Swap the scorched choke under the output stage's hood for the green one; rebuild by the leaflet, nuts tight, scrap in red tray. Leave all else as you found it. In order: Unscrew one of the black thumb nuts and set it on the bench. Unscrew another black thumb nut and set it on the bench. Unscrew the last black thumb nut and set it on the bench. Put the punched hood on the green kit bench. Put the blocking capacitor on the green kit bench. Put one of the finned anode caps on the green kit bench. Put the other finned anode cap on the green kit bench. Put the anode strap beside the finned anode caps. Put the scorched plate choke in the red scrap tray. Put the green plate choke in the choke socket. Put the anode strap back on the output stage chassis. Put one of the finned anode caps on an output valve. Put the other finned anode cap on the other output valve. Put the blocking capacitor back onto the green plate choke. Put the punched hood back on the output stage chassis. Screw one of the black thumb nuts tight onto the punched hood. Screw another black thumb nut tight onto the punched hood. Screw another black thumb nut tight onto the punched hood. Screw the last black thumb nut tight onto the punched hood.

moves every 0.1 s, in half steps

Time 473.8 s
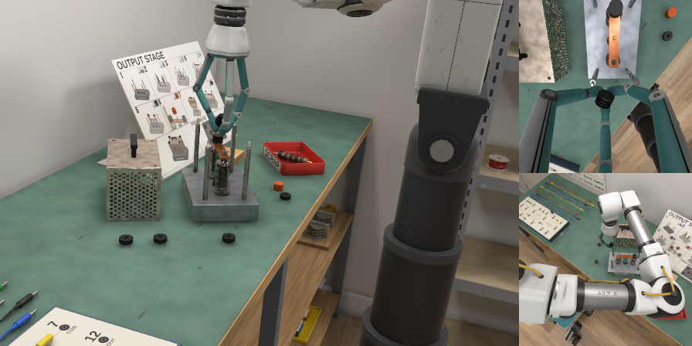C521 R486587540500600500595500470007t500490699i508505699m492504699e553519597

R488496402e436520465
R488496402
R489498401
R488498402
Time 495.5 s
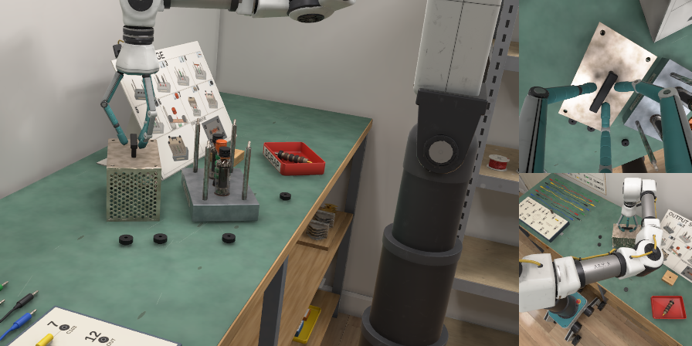C521 R442601553500600500598500517030t500479699i519511699m483510699e527522582

R503498497500496500500t500503500i497498500m504498500
R500498497500496500500t500503500i497498500m504498500
R500496497500496500500t500503500i497498500m504497500
R500496497t500503500i497499500m503497500
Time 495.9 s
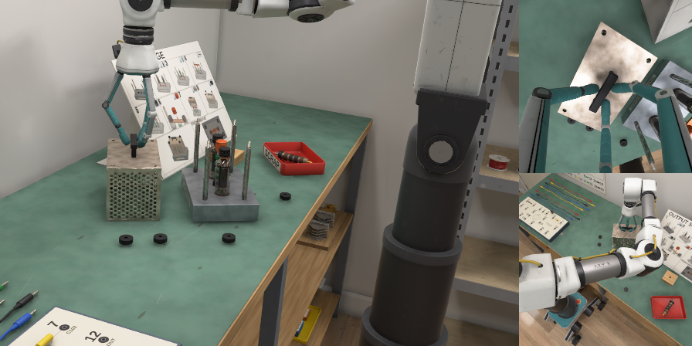C521 R442601553500600500598500520021t500482699i515508699m487508699e527522582

Rt500503500i497499500m504497500
Rt500504501i497498501m504497500
Rt500499501i497498501m504497500
Rt500498500i496498500m504497499
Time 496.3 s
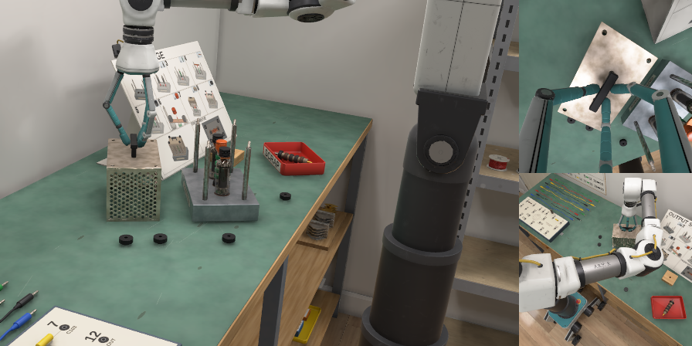C521 R442601553500600500598500520018t500482700i513508700m489507700e527522582

Rt500507497i493496497m508494496
Rt500518493i481489491m520487490
R500498497500498500500t500528490i472483485m530482484
Rt500529488i474482485m527480484
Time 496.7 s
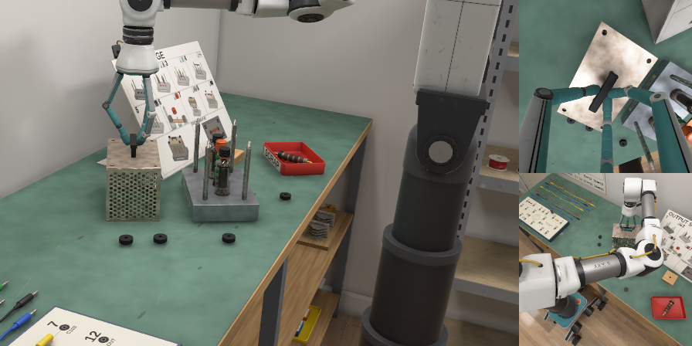C521 R442601553500600500598500520007t500485699i505506697m497506697e527522582

Ri477482487m525480485
R503496497i478481487
Rt500527489m524479485
hold
hold
Ri479480487m523478485
hold
R503494497
Ri480479487m522477485
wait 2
R502480496
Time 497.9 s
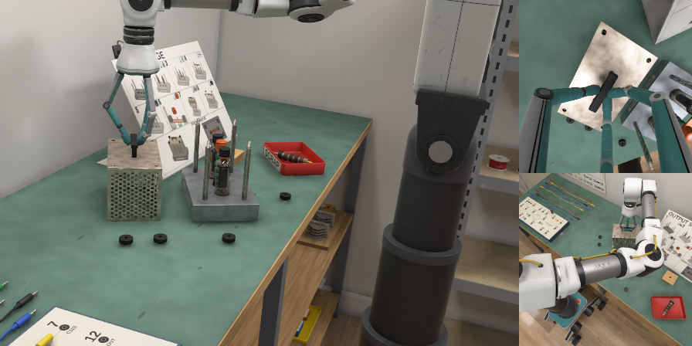C521 R443601553500600500598500521006t500485698i505505697m497505697e527522582

R502462496t500528489i480479488m521477486
R500432497
R500408497
R500382497i480480488m519477487
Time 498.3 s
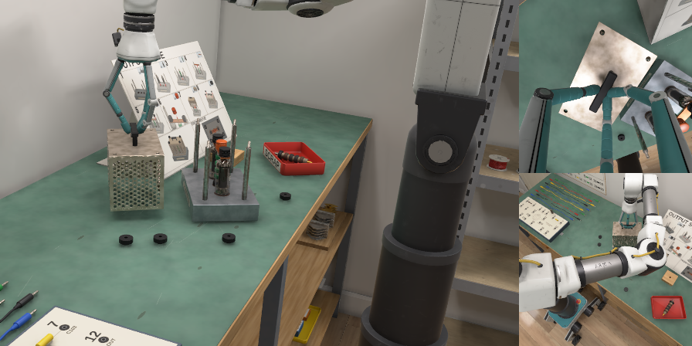C521 R442593553500600500598500521006t500484699i505505697m497505697e527518583

R503368497
R503360497
R503360497t500529488i481480488m519476487
R502368496
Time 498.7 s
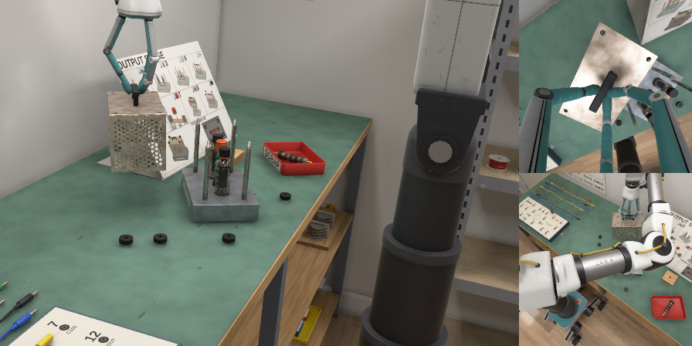C521 R443571553500600500598500521006t500484699i505505697m497505697e525509586

R502382496
R507406497i482480489m518476487e493448508
R514432499e503452513
R527458504
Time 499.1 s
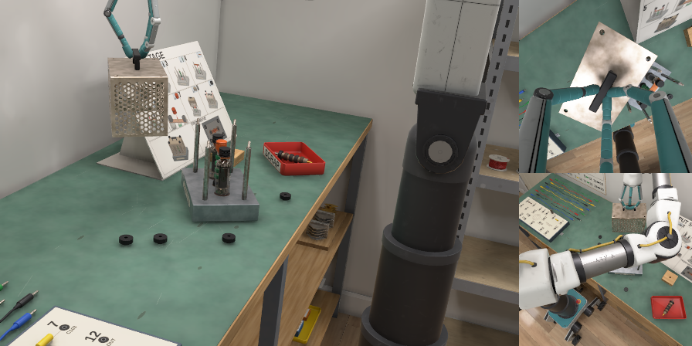C521 R443554553500600500598500521006t500484699i505504697m497504697e524500587

R539478507i483480489m517476487
R561490512
R579494516
R597494522m516475488
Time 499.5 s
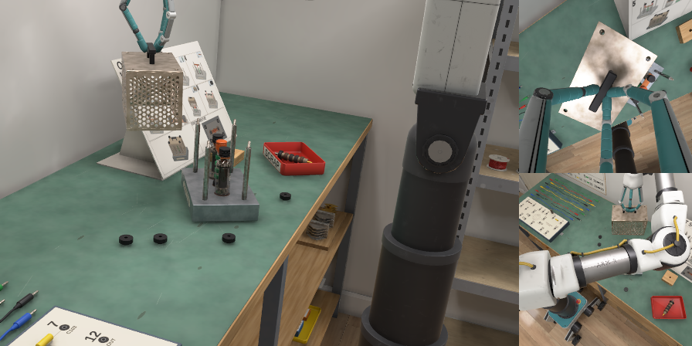C521 R452552556500600500598500521006t500484699i505504697m497504697e531499592

R608494523
R614496524t500530487i484481490m515475488
R614496524
R608496523
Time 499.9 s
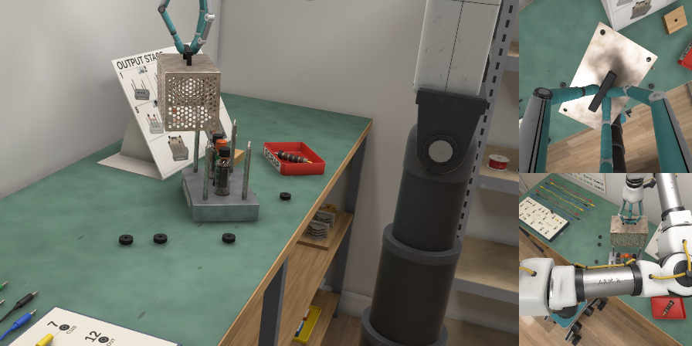C521 R470552560499600500598501521006t500483699i505504697m496504697e547500600

R599496521
R581494517t500531487i486481490m515475488
R563494511
R541494506
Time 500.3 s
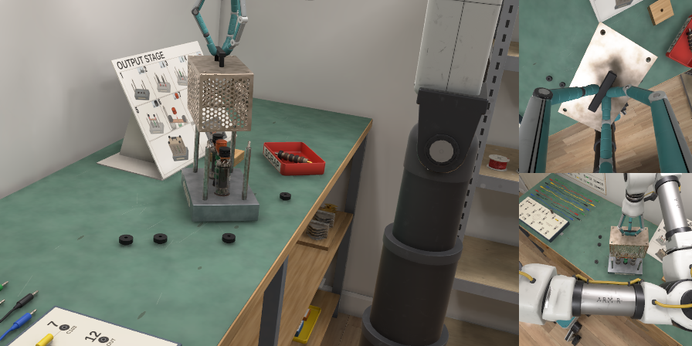C521 R485552564499600500598501521006t500483699i505504697m496504697e561499605

R527496501i486481491m514475489
hold
R506496498500498500500
hold
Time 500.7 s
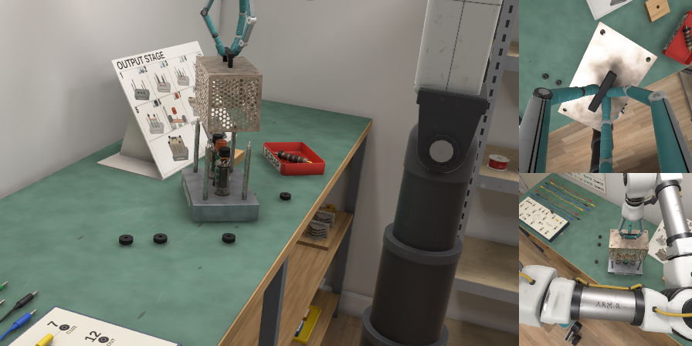C521 R488552564500600500598500521006t500483699i505504697m496504697e564498606

R502494496i487480491m513475489
R502494496
hold
R503502495
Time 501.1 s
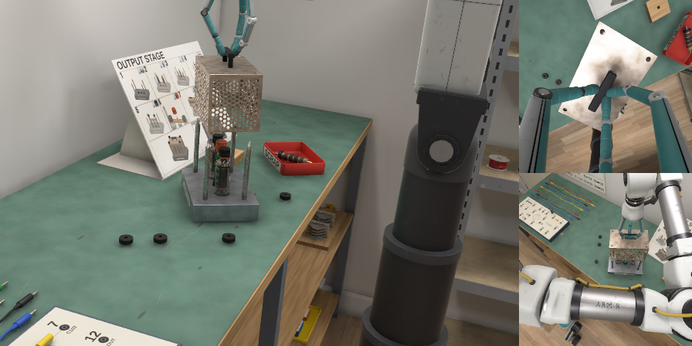C521 R488552564500600500598500522006t500483699i506503697m496503697e564498606

R509516492500502500500
R511530491500504500500
R511538491t500532486i488480491m513476489
R508544494
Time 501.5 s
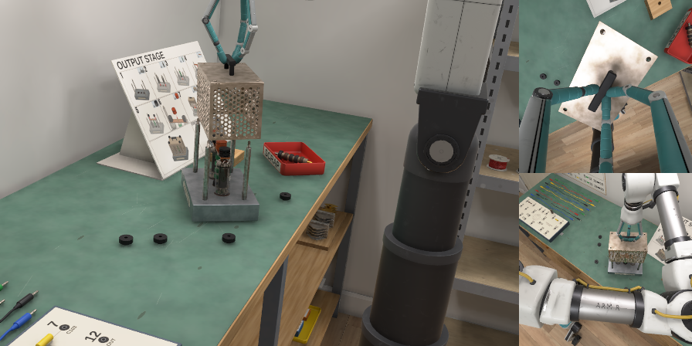C521 R489557564500600500598500520006t500483699i506503697m496503697e565500606

R502548496
R499558498
R497568500
R496594501t500528490i474484486m526483485
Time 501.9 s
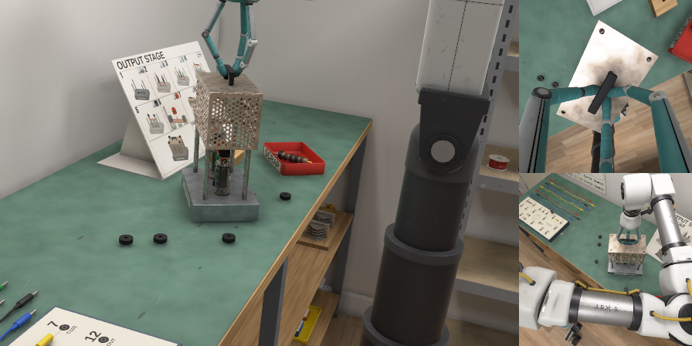C521 R489565563499600500598501520000t500491695i506498696m497498696e567502606

R493598501
R496580501
R500564497m526486486
R502544496t500520493
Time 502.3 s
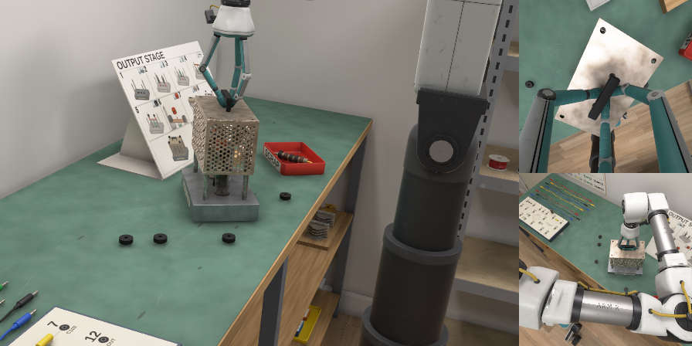C521 R488581564500600500598500520000t500493695i505500696m498501696e567507605

R500524497
Rt500520492
Rt500521492i473487486m527484485
R502494496
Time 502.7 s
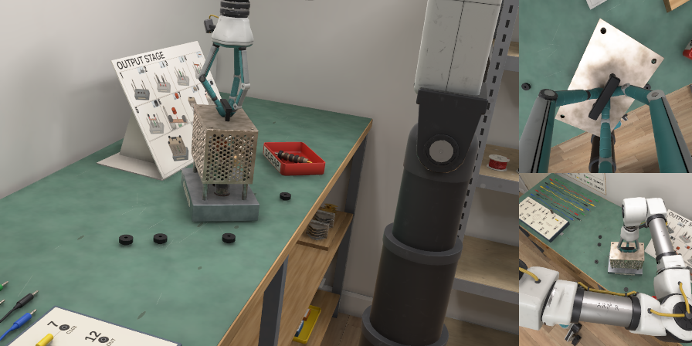C521 R488585564500600500598500520000t500493696i505500696m498501696e567509604

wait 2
Rt500521491i472486485
hold
R503498497
R506504498
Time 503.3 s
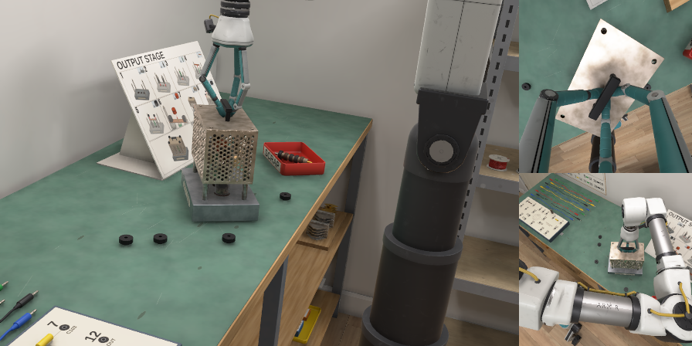C521 R488585564500600500598500520000t500494696i505501696m498502697e567509604

R509510498
R507514497m528484484
R505518496
R503520497
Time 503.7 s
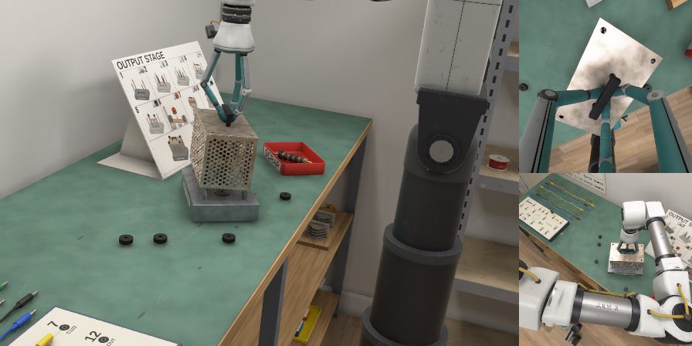C521 R489588564500600500598500520000t500494696i505501696m498502697e568509604

R503518497
hold
hold
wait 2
R503486497
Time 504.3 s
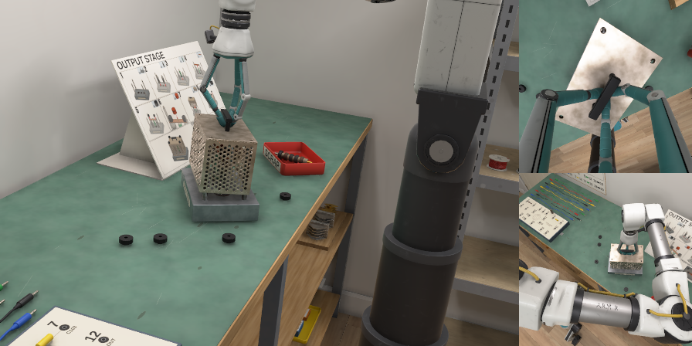C521 R489591564500600500598501520000t500494696i505501696m498502697e568510604

R505474496e501482504
R503462497e501482504
R503460497e504482505
R503470497
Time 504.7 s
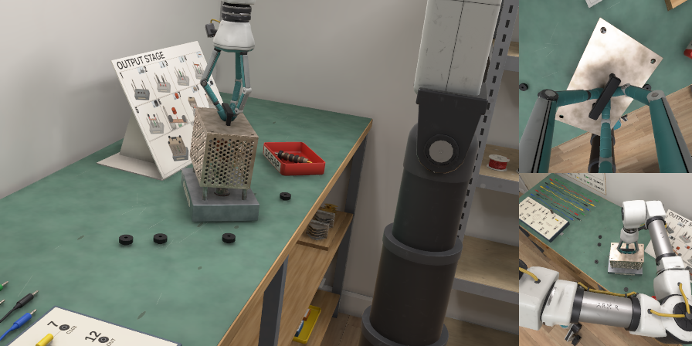C521 R489587564500600500598500520000t500494696i505501697m498502697e568508605

hold
hold
hold
R502500493
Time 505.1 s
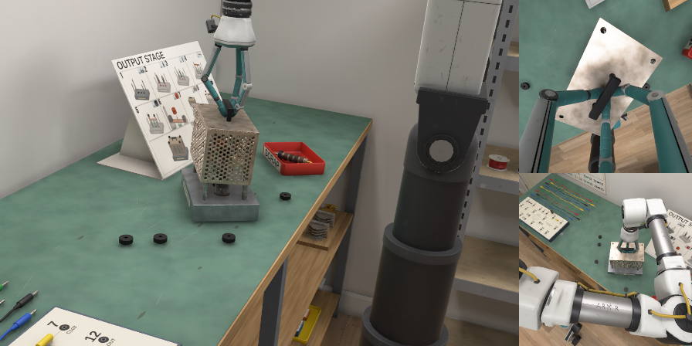C521 R489585564500600500598500520000t500494696i505501697m498502697e568508605

R501506492500498500500
R501512489
R499516493
R501518494
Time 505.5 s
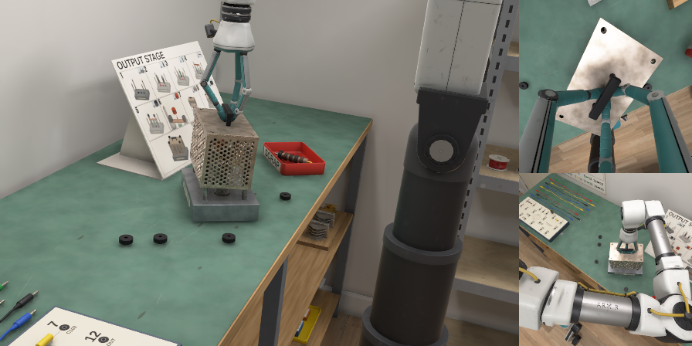C521 R489588563500600499598500521000t500494696i505501697m498502697e567509604

R502520496
R503514497
hold
hold
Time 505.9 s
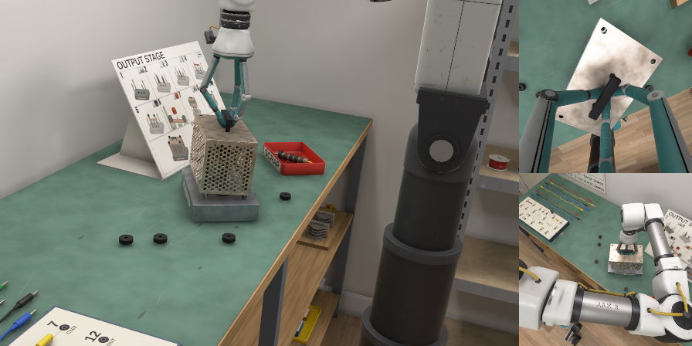C521 R489591563500600499598500521000t500494696i505501697m498502697e567510604

hold
R502484496
R502472496
R502462496
R502460496
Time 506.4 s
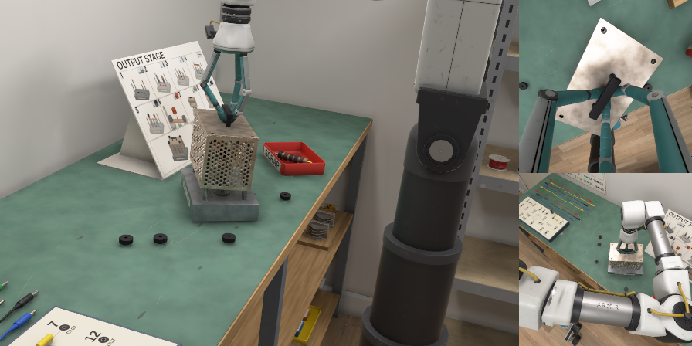C521 R489587563500600499598500521000t500494696i505501697m498502697e567509604

R502472496
R500482497
hold
hold
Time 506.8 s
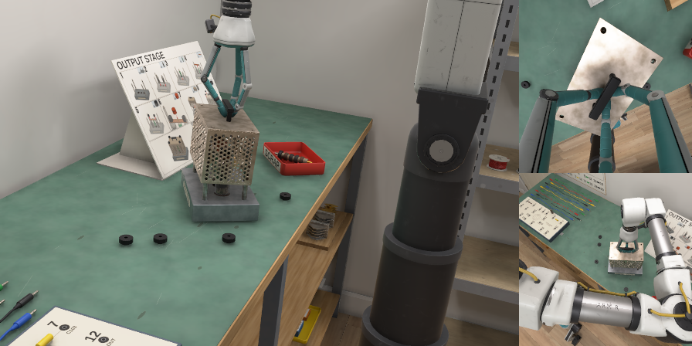C521 R489585563500600499598500521000t500494696i505501697m498502697e567508605

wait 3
R502496496
hold
hold
R502502496
R503508497
R503514497
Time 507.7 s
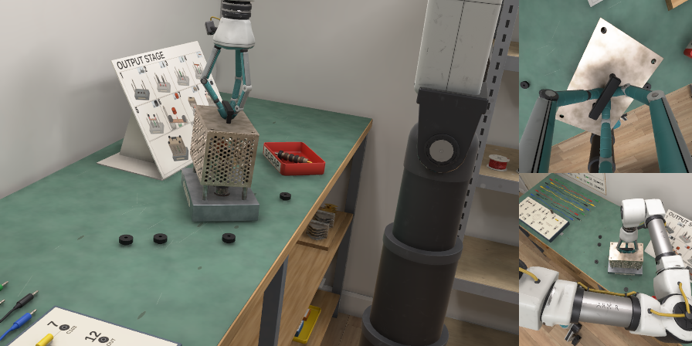C521 R489586563500600499598500521000t500494696i505501697m498502697e567508605

R503516497
R503518497
R503520497
hold
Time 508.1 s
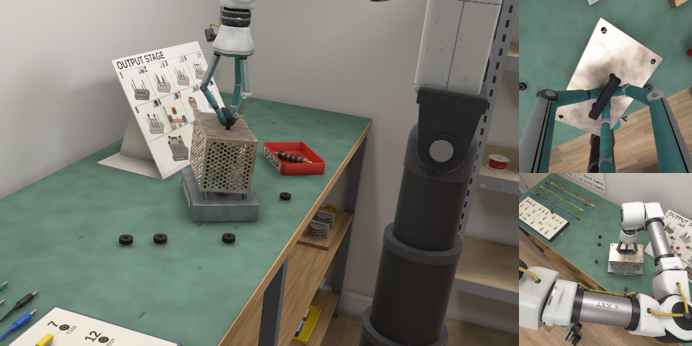C521 R489590563500600499598500521000t500494696i505501697m498502697e568509604

hold
R505498496
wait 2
R505486496
R505474496
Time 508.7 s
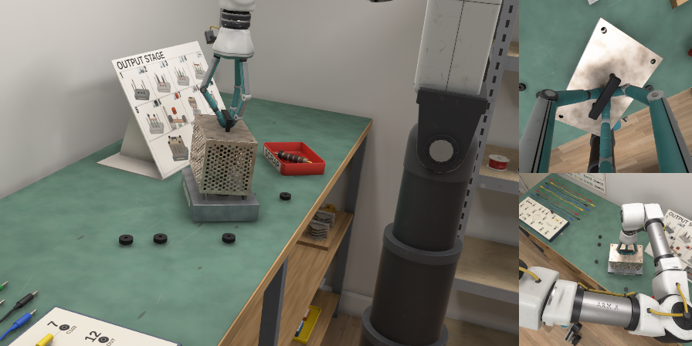C521 R489591563500600499598500521000t500494696i505501697m498502697e568510604

R503462497
R503460497
R503470497
R502482496
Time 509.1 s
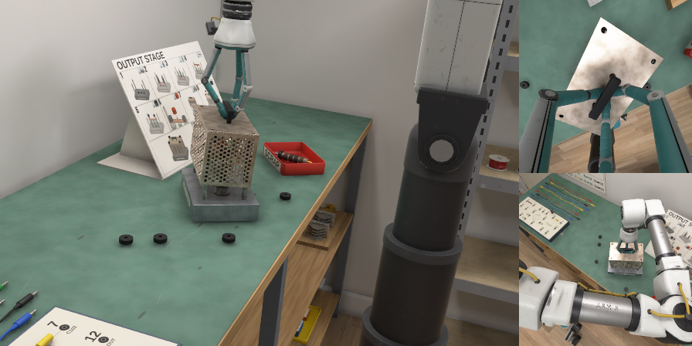C521 R489585563500600499598500521000t500494696i505501697m498502697e568508605

hold
hold
hold
R497498497500498497500
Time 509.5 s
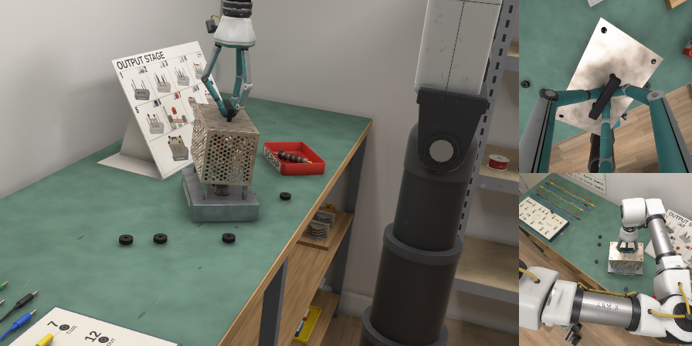C521 R489585563500600499598500521000t500494696i505501697m498502697e568508605

R496500498501498494500
R492502499501500494500
R493504501501500494500
R494506499501500494500
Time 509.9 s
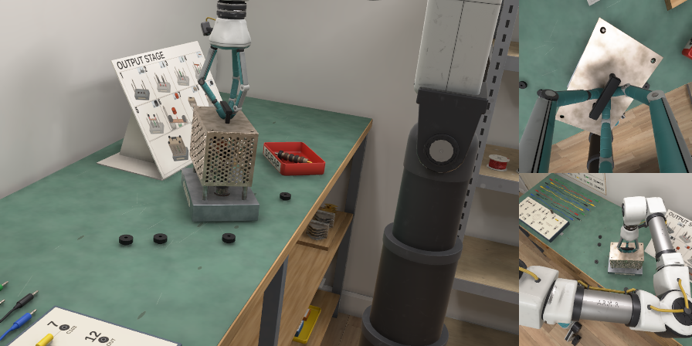C521 R488586564504600499598497521000t500494696i505501697m498502697e565509604

R494510499501500494500
R496512498
R499514498500500497500
hold
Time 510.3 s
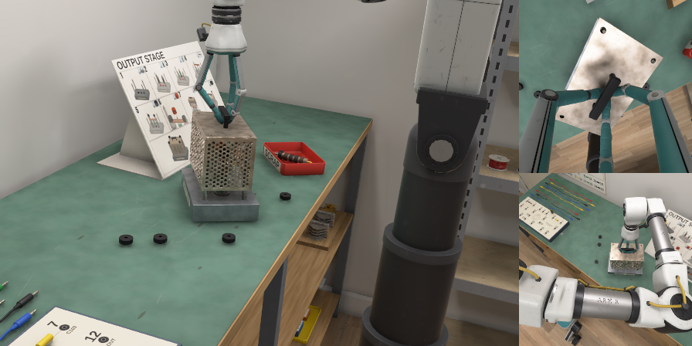C521 R487589564506600499598494521000t500494696i505501697m498502697e563510603

R502502496
hold
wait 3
R502496496500502500500
R502498496500504500500
